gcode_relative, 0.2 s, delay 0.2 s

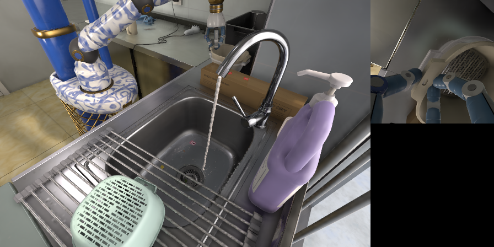R 446 474 901, 14 1 -99, 99 4 14, 10, tips 0 -24 146, 6 5 145, -5 5 146. Base. Camera 870 -339 1234, -43 57 -70, 79 61 2

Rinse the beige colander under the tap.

G91 G1 X1.9 Y-10.7 Z8.4 A0.0 B0.0 C7.6 S23.6
